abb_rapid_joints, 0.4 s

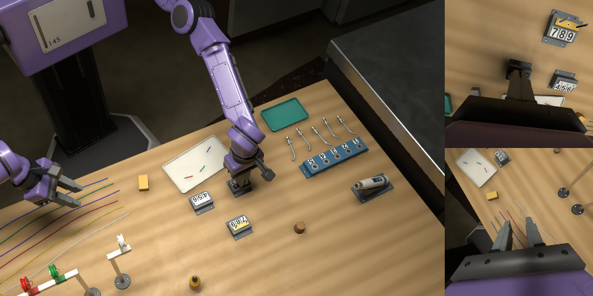R joints 148 63 20 118 112 40 -38, 506 -241 142, 34 46 -82, 80 -60 0, 30. L joints 98 0 32 32 123 79 -14, 689 150 52, 7 -1 -100, -15 -99 0, 3. Torso joints 734. Camera 1080 -311 1199, -37 36 -86, 63 78 5
T_ROB_R: MoveAbsJ [148.4,62.8,20.1,117.5,111.5,40.3,-38.2], vmax, fine, tool0;
T_ROB_R: g_MoveTo 30.5;
T_ROB_L: MoveAbsJ [98.2,0.1,31.7,32.1,123.4,79.4,-13.7], vmax, fine, tool0;
T_ROB_L: g_MoveTo 3.4;
Set_torso [733.8];

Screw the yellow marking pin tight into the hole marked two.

T_ROB_R: MoveAbsJ [148.8,62.7,20.0,117.6,111.6,40.5,-38.2], vmax, fine, tool0;
T_ROB_L: MoveAbsJ [98.6,0.1,31.5,32.3,123.5,79.5,-10.0], vmax, fine, tool0;
T_ROB_L: g_MoveTo 0.0;
Set_torso [731.8];
